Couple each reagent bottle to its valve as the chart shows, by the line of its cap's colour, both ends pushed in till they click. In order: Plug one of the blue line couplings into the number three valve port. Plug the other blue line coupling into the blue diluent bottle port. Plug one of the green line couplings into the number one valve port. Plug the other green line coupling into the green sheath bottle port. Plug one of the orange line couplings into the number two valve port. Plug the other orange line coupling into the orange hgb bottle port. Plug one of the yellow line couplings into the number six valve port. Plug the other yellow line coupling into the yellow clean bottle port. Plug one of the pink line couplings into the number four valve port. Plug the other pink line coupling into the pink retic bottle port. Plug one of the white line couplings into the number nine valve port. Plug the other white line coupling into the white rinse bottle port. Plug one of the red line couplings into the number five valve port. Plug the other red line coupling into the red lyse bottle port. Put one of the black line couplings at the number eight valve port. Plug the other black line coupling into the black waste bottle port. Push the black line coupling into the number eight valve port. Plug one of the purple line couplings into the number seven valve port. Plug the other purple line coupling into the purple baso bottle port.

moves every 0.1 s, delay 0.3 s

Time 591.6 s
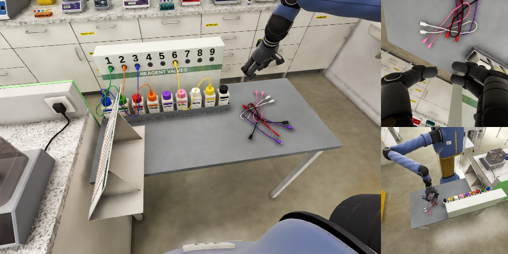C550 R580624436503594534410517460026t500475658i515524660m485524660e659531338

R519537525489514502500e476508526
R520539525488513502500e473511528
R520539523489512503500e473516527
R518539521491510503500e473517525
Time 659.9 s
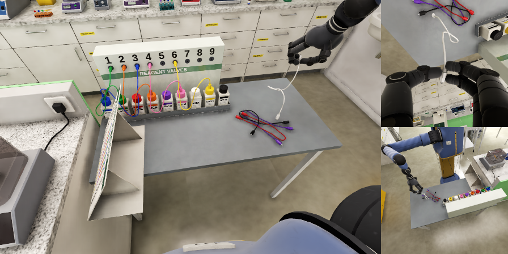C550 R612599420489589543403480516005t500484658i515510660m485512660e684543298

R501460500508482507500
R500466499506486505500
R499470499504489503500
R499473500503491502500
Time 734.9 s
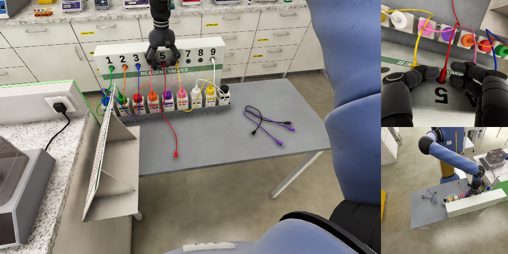C550 R470620442493600500406493467020t500478658i515521660m485521660e561501378

R501497499
R502497495
R503496489t500496502
R504491485i500499500
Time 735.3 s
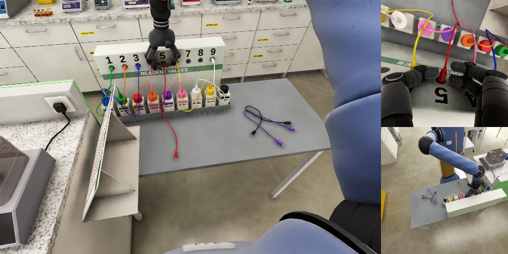C550 R470619441493600500406493467020t500478658i515521660m485520660e561501378

R503484483
R502478483499498500500t500501500
R502474484499496500500t500503499
R502477483500492499500
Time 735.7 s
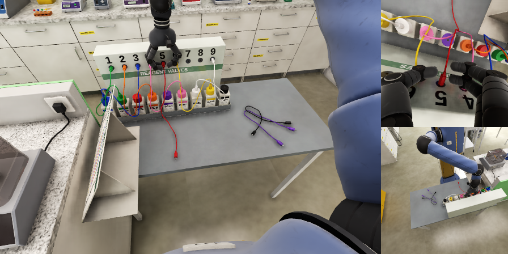C550 R472617437493600499406493466024t500474659i515521660m485520660e564499376

R502488479500485498500t500503499e500486493
R503499477500478498500e499489495
R504509474500473498500t500501500e501494497
R505515472500470499500e501496498
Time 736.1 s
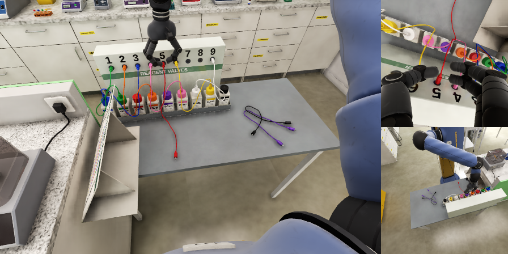C550 R473608430494600499410494456021t500477659i515520660m485520660e568493374

R505517471500468499500e500496498
R505517471500468499500e499496498
R505517471500468499500e500499499
R505516471500468499500e507511505
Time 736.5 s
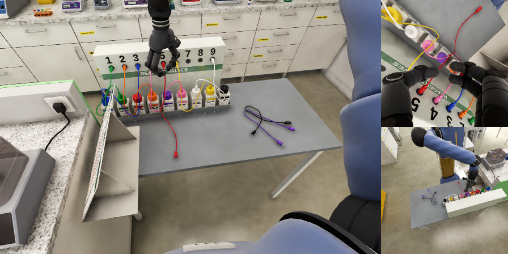C550 R475613418497600497437496423020t500478659i515520660m485520660e568488371

R505516471500468499500e507513506
R505517472500468499500e502506503
R504518471500468500500e499500500
R504517470500469500500e504509504
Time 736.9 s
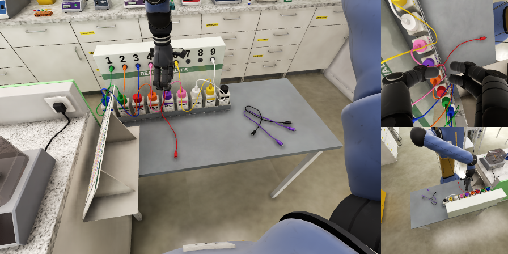C550 R478621406500600497482497402020t500478659i515520660m485520660e570488371

R505516470500469500500e508516507
R506517472499468500500e505513506
R505517472499468500500e500506503
R504517472499469500500e497504502
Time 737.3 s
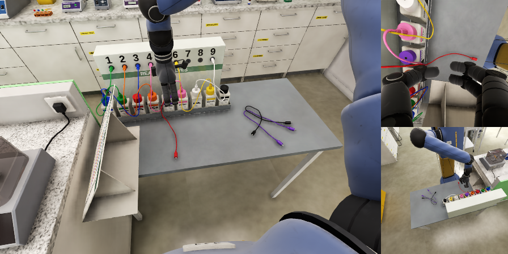C550 R480630392502600498537498407020t500478659i515520660m485520660e572491373

R505517471499468500500e499506503
R505516471500468501500e509520508
R505516471499469501500e509522509
R506518472499469501500e502513505
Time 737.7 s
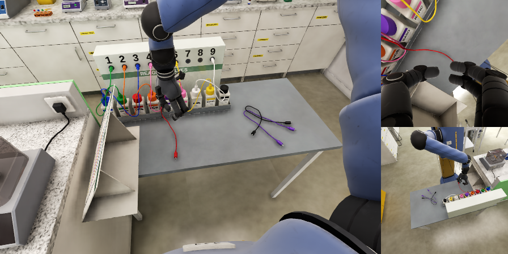C550 R482638380503600499577497436020t500478659i515520660m485520660e571493373

R505517471499468501500e498507503
R504517472499470501500e498509504
R504518475499473501500e497511505
R504522479499478501500
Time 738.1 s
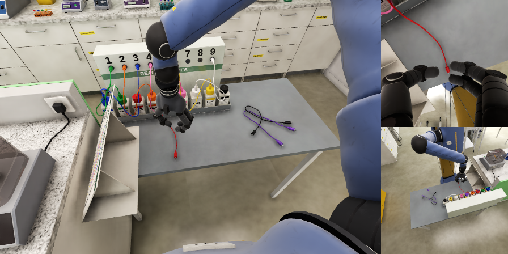C550 R484646369502600499597498474020t500478659i515520660m485520660e572498375

R503527485499485501500e504532511
R502528491500491501500e508542513
R501527496
R499521498
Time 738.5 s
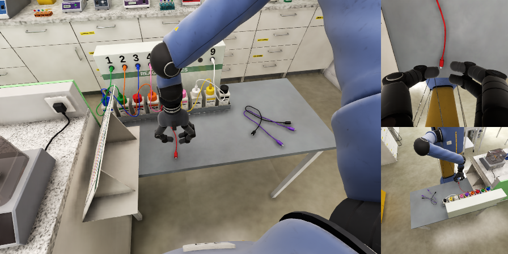C550 R486655359501600498599499513020t500478659i515520660m485520660e570502378

R498513498e503521505
R499505498e506517503
R500502499e506510502
Re504503501
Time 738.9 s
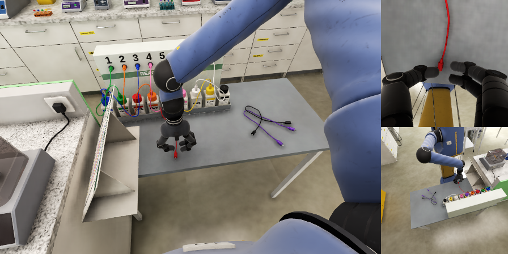C550 R486667358500600498598500518020t500478659i515520660m485520660e570516382

hold
hold
hold
R498501499t500496500i500505500m500504500
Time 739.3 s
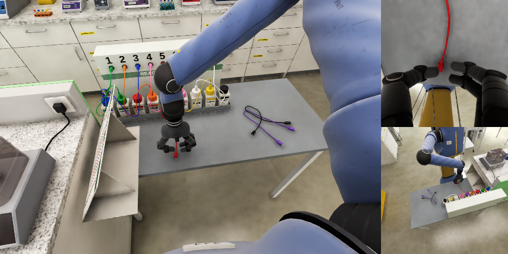C550 R486668358500600498598500518020t500478659i515520660m485520660e571520383

R497504499500502500500t500495500m500505500
R496508499501503500500i500505500m500505500
R495511499502503500500
R496512499
R498512499
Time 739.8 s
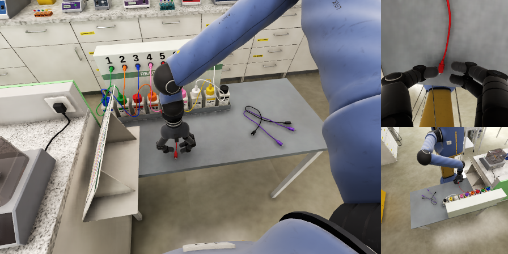C550 R486669358500600498599500516025t500475659i515523660m485523660e571521383

R499510499
R499507499
R499504499
R500502499
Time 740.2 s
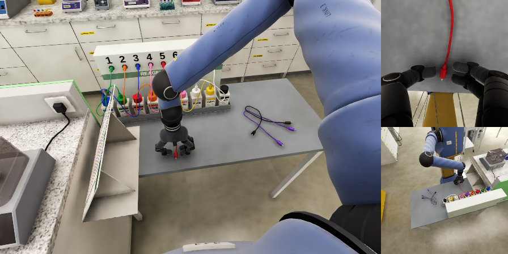C550 R485675358500600500599500514030t500473659i515526660m485526660e568526385

hold
hold
R502500499500497500500t500506500i500495500m500495500
R504499499500494500500e510507500
